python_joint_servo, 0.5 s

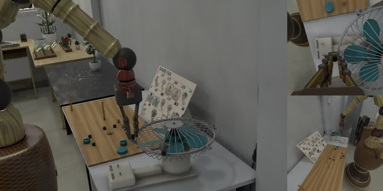R joints 27 5 33 97 1 45 -111, 492 -230 933, 0 1 -100, 99 -11 0, 13. Torso joints 169. Base. Camera 207 -1337 1476, 28 90 -33, 94 -32 -8
arm.servo_j([0.469, 0.087, 0.576, 1.687, 0.015, 0.792, -1.941])
arm.gripper.move(0.013)
torso.move(0.169)
base.move(0.000, 0.000, 0.000)

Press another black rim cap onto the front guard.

arm.servo_j([0.471, 0.091, 0.581, 1.688, 0.016, 0.781, -1.943])
arm.gripper.move(0.000)
